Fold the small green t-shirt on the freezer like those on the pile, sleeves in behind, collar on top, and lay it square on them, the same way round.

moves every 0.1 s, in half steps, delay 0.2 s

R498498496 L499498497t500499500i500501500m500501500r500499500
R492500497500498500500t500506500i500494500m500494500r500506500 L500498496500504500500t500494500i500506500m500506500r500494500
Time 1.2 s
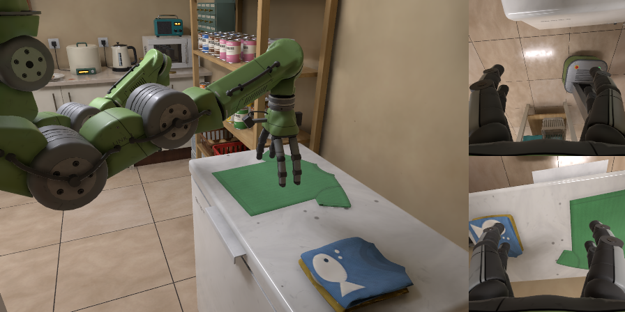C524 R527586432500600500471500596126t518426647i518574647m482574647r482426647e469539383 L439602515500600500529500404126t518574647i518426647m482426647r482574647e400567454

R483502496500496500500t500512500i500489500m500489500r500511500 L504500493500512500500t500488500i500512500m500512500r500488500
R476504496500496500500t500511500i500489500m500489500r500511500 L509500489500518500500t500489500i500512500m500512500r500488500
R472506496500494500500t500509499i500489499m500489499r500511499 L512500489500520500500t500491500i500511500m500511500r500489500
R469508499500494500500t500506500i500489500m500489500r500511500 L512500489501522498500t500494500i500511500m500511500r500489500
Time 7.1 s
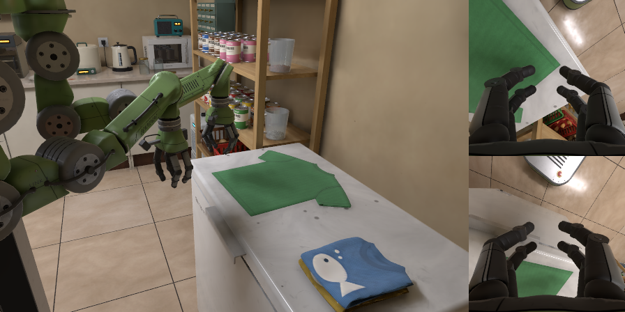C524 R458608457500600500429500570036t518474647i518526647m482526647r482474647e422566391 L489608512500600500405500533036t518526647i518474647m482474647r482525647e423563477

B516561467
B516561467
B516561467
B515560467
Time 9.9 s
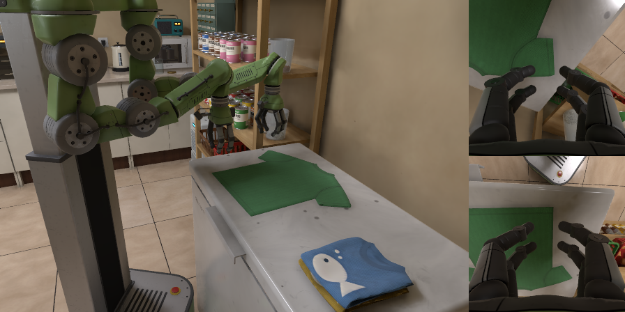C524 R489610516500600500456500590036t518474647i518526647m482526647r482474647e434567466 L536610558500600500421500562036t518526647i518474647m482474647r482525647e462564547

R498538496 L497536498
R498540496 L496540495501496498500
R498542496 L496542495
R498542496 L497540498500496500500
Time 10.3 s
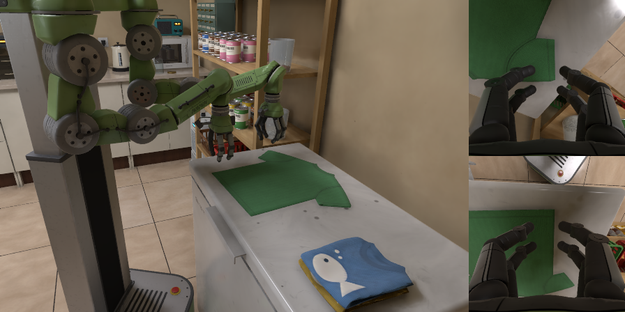C524 R489618516500600500456500590036t518474647i518526647m482526647r482474647e433571465 L536618558500600500420500560036t518526647i518474647m482474647r482525647e462568547

R499538497 L498538499
R499536497 L498534499500498500500
R499530497 L498530499501498498500
R497524498 L497522498
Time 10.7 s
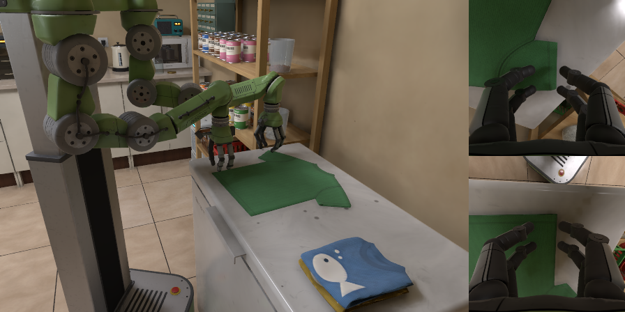C524 R489627516500600500456500590036t518474647i518526647m482526647r482474647e433576465 L536627558500600500418500558036t518526647i518474647m482474647r482525647e461574546

R497512498 L497512498500498500500
hold
hold
hold
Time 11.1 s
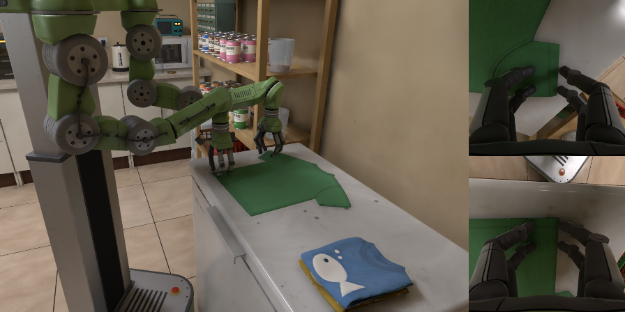C524 R489631516500600500456500590036t518474647i518526647m482526647r482474647e432579464 L536631558500600500417500556036t518526647i518474647m482474647r482525647e460576546

R498500499
R498502499 L497500498
R498504499 L497502498
R498504499
R497504498
R497506498 L498500499
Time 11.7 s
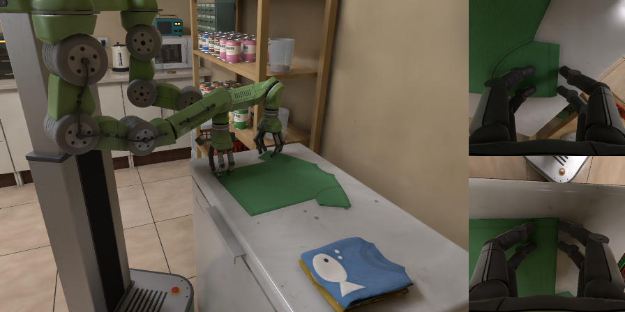C524 R489632516500600500456500590036t518474647i518526647m482526647r482474647e432579464 L536631558500600500417500556036t518526647i518474647m482474647r482525647e460577546

R497506498
R497506498 L498500499
hold
Rr500499500 L498502499
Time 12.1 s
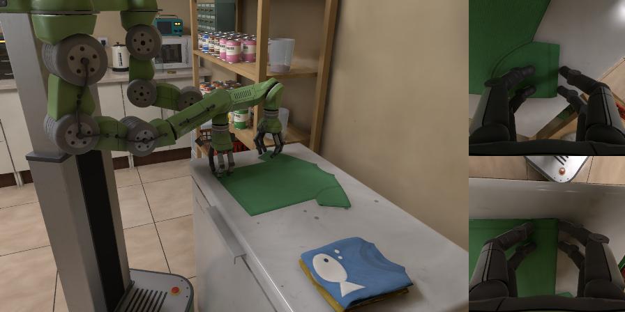C524 R489632516501600500456500590036t518474647i518526647m482526647r482474647e432580464 L536632558500600500417500556036t518526647i518474647m482474647r482525647e460577546

R497504498
L498502499
R498504499502500501500
L498502499i500499500m500499500
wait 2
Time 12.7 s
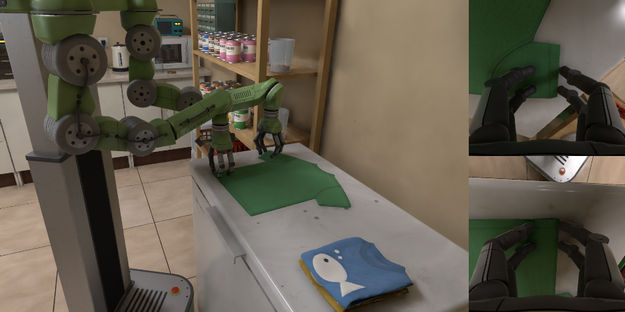C524 R489632516501600500456500590036t518474646i518526647m482526647r482474646e432580464 L536632558500600500417500556036t518526647i518475646m482475646r482525647e460577546

R497504498500500500500r500499501 L498502499499500497500
R497506498497500498500 L497504501496500495500
R497506498494500498500t500501501 L497504501496500495500i500498501m500498501
Lr500501500
hold
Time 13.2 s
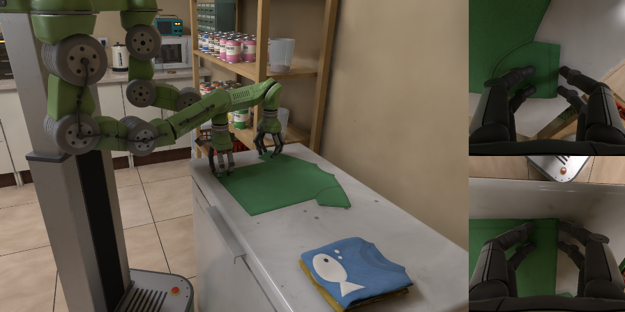C524 R489632516502600498456502590036t518474646i518526647m482526647r482474647e432580465 L536632558503600498417503556036t518526647i518474646m482474646r482525647e459578546

hold
Rt500502499i500499500m500499500r500501500 Lt500498499i500503499m500503499r500497499
R498506496 L499504497t500493499i500509498m500509498r500491498
R499506494t500503499i500498499m500497499r500502499 L500504496t500488497i500517495m500517495r500483495
R500506493t500506498i500492498m500492498r500508498 L500504496t500482494i500525491m500525491r500475491
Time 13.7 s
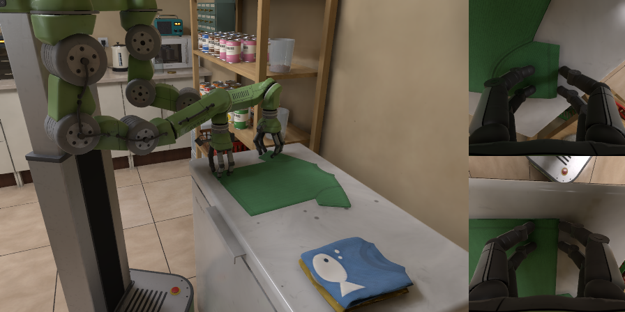C524 R489632516502600497456503590035t518475647i518526647m482526647r482474647e432579465 L536632558503600498417504556036t518526646i518474647m482474647r482525646e459578546

Rt500512496i500483495m500483495r500516495 Lt500482493i500525490m500524490r500476490
R499504494t500517494i500476491m500476491r500524491 L502500497t500490497i500512496m500512496r500488496
R499502494t500519492i500473488m500473488r500527488 L502500497t500496499i500505499m500508498r500493498
R499502494t500512496i500484493m500484493r500517493 L500500496t500501501i500498502m500501501r500500501
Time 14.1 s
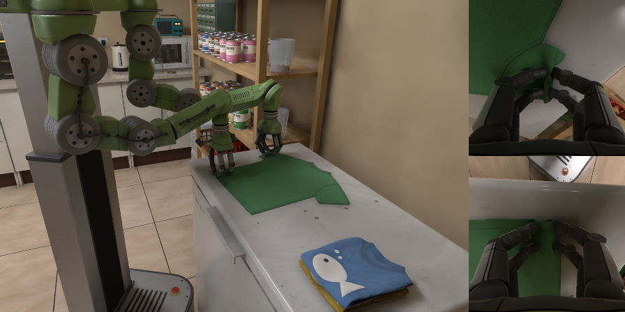C524 R490633515501600497456503590015t518484644i518515644m482515644r482485644e432580465 L537633557503600498417503556001t518511642i518494640m482491641r482508641e459578546

R498502496t500507499i500492498m500490497r500510497 L500502496t500506503i500491504m500494503r500508504
R500504496t500504500i500496500m500494499r500506499 L500504496t500507504i500488505m500491504r500510505
R500508496m500494499r500505499 L500506496t500505503i500490504m500492504
R502508494t500502500i500497500m500496500r500503500 L499508497t500505503i500493503m500493503r500508503
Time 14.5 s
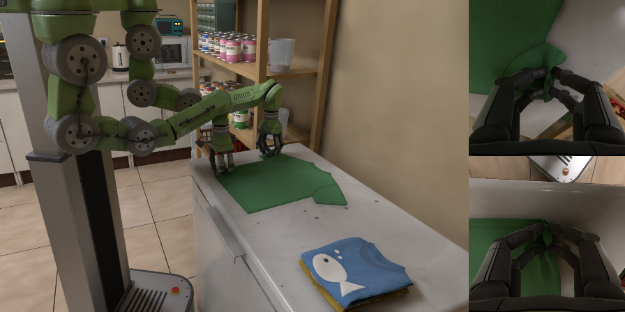C524 R490633514501600497456503590001t518491643i518508642m482509642r482492642e432580464 L538633557503600498418504556007t519513644i518490643m482489643r482510643e460578546

Rt500501501m500497500 L499510497t500501501i500499501m500499501r500501501
R500506493i500498501r500502500 L499510497t500496499i500507498m500507498r500493498
R500508493t500504499i500493498m500492497r500507498 L499510497t500489496i500516494m500516494r500484494
R502508494t500504499 Lt500483493i500523489m500524489r500477489
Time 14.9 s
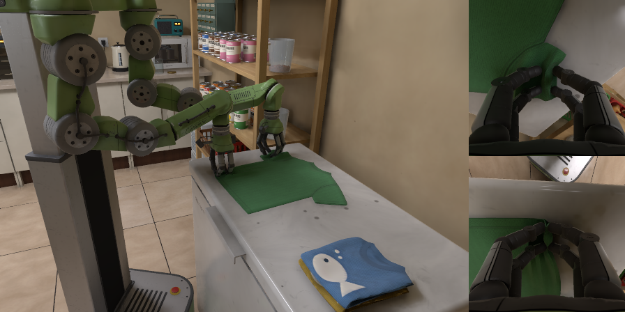C524 R490633514501600497456503590001t519492643i518509643m482509644r482492643e433580464 L538632556504600498418504556015t519516646i518485646m482485646r482514645e461578546

R500506493t500507497i500488495m500488495r500512495 L502506497t500483492i500523488m500524488r500477488
R500506493i500487495 L500504496t500486493i500520490m500522489r500479489
R500506493t500513494i500480490m500480490r500519490 L500504496t500484492i500523488m500525487r500476487
R500506493t500514494i500479489m500479489r500520489 L500506496
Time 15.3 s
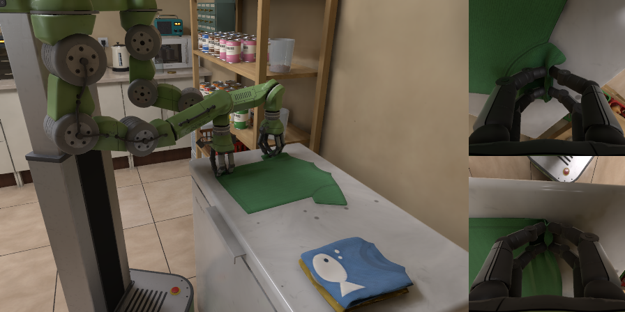C524 R490633513501600497456503590000t519492643i518509643m482509644r482492643e432580464 L539633556503600498418504557000t519509644i518493643m482491644r482508643e461578546

R500506493t500518490i500473484m500472484r500527484 Lt500480490i500527484m500529483r500471483
R500506493t500519490i500471483m500471483r500528483 L500506496t500479489i500528483m500530482r500470482
Rt500519489i500470482m500471482
Rr500529482 Li500529482m500530481r500469482
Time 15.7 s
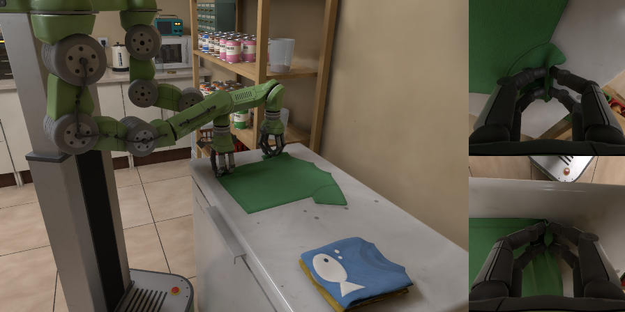C524 R491633512501600497456503590000t519493643i518509643m482508643r482493643e432580464 L539633556503600498418504556000t519509644i518493643m482492644r482508643e461578546

Rt500520489m500470482
L497504498
Lt500479488
Lm500531481
L497506498
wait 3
R498504496 L498498496501504503500
R498500496503500499500 L499488494502508504500
R500498496504500500500 L500478496502510504500r500469481
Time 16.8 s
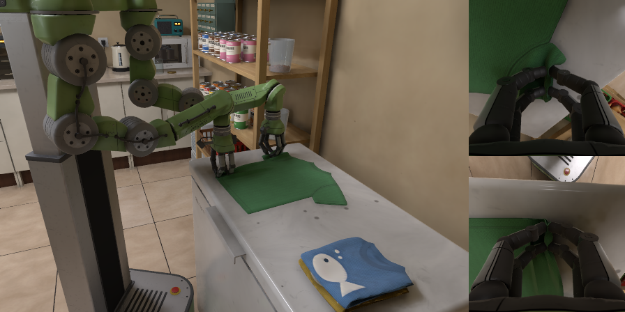C524 R491633512501600497456503590000t519494644i518509644m482508644r482492643e432580464 L540633556503600498418504556000t519509644i518493643m482491644r482508644e462578546

R499496494506500502500 L502472494503510502500
R498492496505500503500 L502470489503512502500
R499490494505500503500i500469481 L501468487504514505500
R502488494506500502500 L505466484504514505500
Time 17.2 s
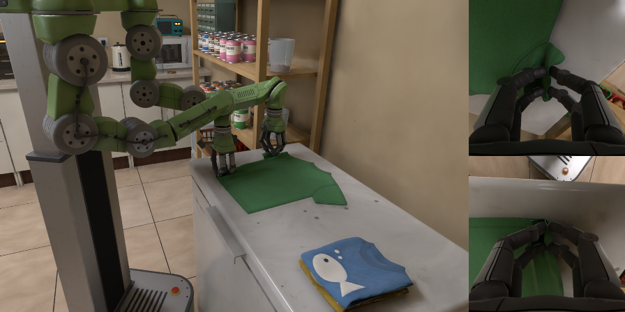C524 R491633512501600499456501590000t519494644i518509644m482508644r482492643e432580463 L540630555501600499421501561000t519509644i518493643m482491644r482507644e463576546

R502488494506500502500r500530482 L509466479504514505500
R501488491506500502500 L509466475504516505500
R501490491505500503500 L511466472504518505500
R502490489507500504500 L513468465504518505500
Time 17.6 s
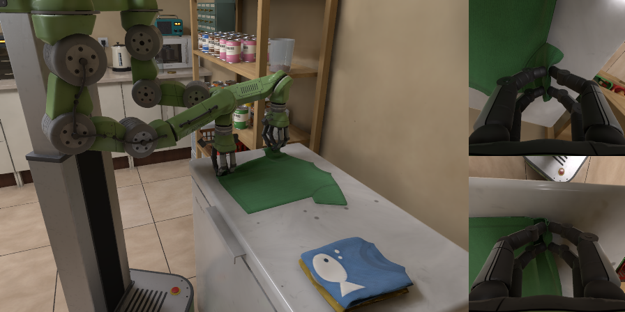C524 R491630511499600504456496590000t519493644i518509644m482508644r482492643e432580462 L541623552498600503428497570000t519509644i518493643m482491644r482507644e467570544

R503490488508500503500 L516468460504518505500
R504490486508500503500 L518474457504518505500
R504490486507500504500m500469481 L520478454506518506500
R504492486507500504500 L520482451506520506500
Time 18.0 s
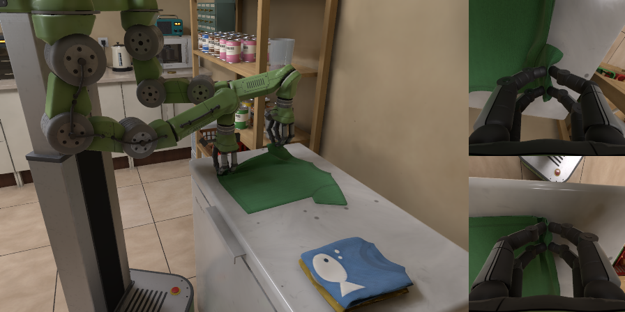C524 R492628509496600509456491589000t519494644i518509644m482508644r482493644e432579460 L545616545494600506439492579000t519509644i518493643m482491644r482507644e472564541

R504494486508500503500 L521488449504520505500
R505496484508500503500r500530481 L522494448504520505500
R503496485508500503500 L522498448504520505500
R503498485505500503500 L520504451504520505500
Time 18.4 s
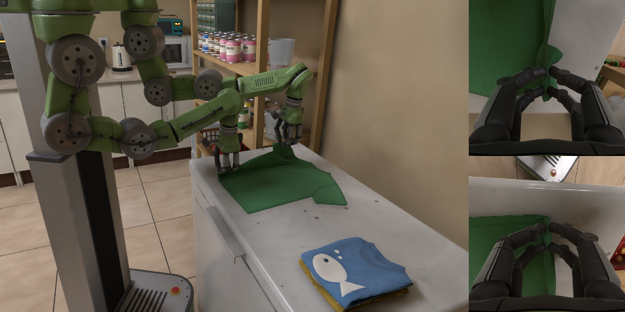C524 R494627506493599514456485589000t519494644i518509644m482508644r482493644e433579458 L550612535491599511451486586000t519509644i518493643m482491644r482507644e479559535

R504500486507500504500 L520510454504518505500
R504502486508498503500 L518514457504518505500
R503504488508498503500e500500496 L516518460505518503500e528506471
R502504489505500503500 L514522464505518503500
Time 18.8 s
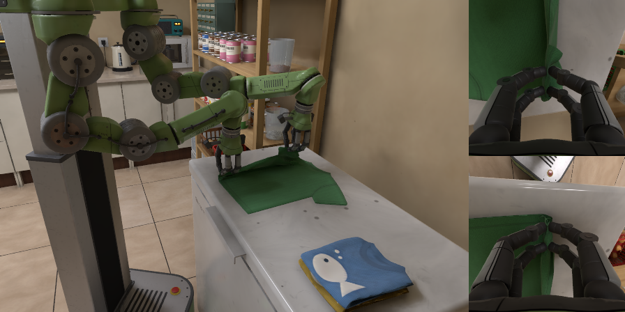C524 R495626504491598519457479588000t519494644i518509644m482508644r482493644e433579456 L555614524488598516465481592000t519509644i518493643m482491644r482507644e486555529

R501504491505500503500 L512524470502518504500
R503504492506500502500 L509526475502518504500
R502506494508500503500 L507528478503516502500
R500506496505500503500 L505526482503514502500
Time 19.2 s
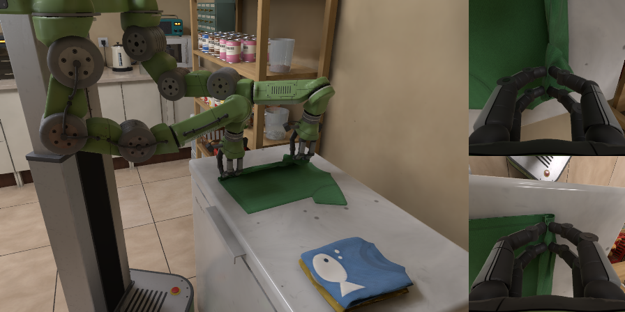C524 R496627501489597524457474586000t519494644i518509644m482508644r482493644e434579455 L559618517486597521479477595000t519509644i518493643m482491644r482507644e492555523

R500506496505500503500 L504526486503514502500
R498508496 L503526492502512504500
R497508498504500500500t500520488 L500524496502512504500
R498506499504500500500 L498520496502510501500
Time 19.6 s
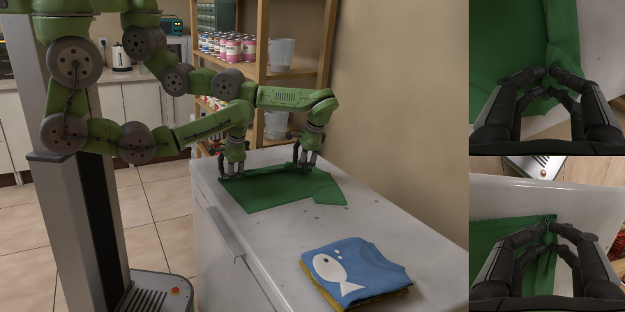C524 R497629501486595528458469585000t519494644i518509644m482508644r482493644e434580454 L560625513486596525490473596000t519509644i518493643m482491644r482507644e495555519

R498504499503500502500 L495518497502508501500
L497510498500506500500
L497502501
hold
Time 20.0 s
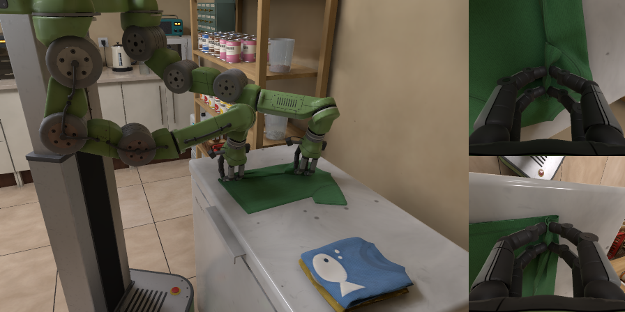C524 R497630500485594530458466584000t519494644i518509644m482508644r482493644e434581453 L561630512486595528498472596000t519509644i518493643m482491644r482507644e497555518

hold
hold
hold
hold
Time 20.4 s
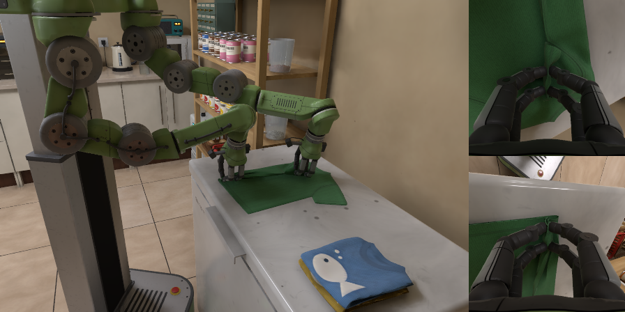C524 R496630500485594531458466584000t519494644i518509644m482508644r482493644e434581453 L561630512486595528499472596000t519509644i518493643m482491644r482507644e497556518

L496498502502500501500
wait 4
R498498499t500519489i500470482m500471482r500528482 Lt499480489i500527483m500530482r500471482
Rt500510495i500481491m500482491r500517491 Lt499489495i500516492m500519491r500482491
R498496499t500496501i500498500m500499500r500499500 L494494501t500501500i500499500m500501499r500500499
R497494501t500491502i500506502m500507502r500492502 Lt500507502i500491503m500493502r500509502
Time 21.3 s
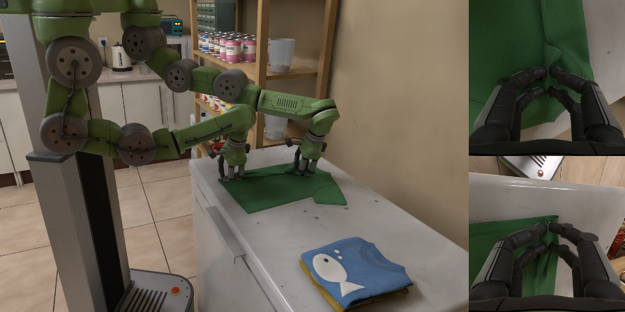C524 R497630500485594531458466584000t519494644i518509644m482508644r482493644e434581453 L561630512486595528499471596000t519509644i518493643m482491644r482507644e497555517

R497494501t500486503i500513503m500513503r500486503 L496494500t500512502i500485503m500488502r500514502
R498494499t500491502i500510502m500510502r500490502 L497494498t500508502i500489503m500490502r500512503
R500494496t500492501i500509501m500510501r500491501 L498492496t500508501i500490501m500490501r500510501
R503494492t500498500i500503500m500503500r500498500 L499492494t500502500i500497500m500496500r500503500
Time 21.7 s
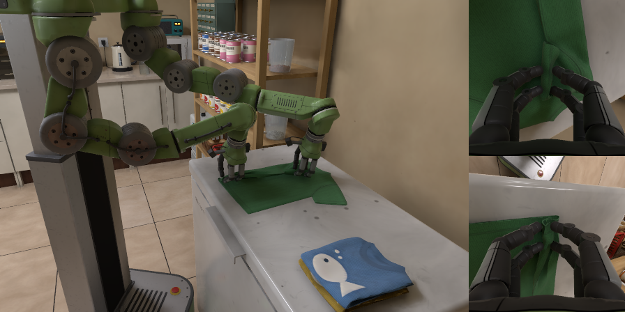C524 R496629500485594531458466584017t519483646i518516646m482516646r482484646e434581453 L561630512486595528499471596018t519517646i518484646m482484646r482516646e497555518

R505494489498500499500t500494500i500507500m500507500r500494500 L502492489498500499500t500506500i500494500m500494500r500506500
R504494486497500498500r500495500 L504492486495500497500i500495500
R506492480493500496500 L506492483493500496500
R508490477489500495500 L507488478490500494500
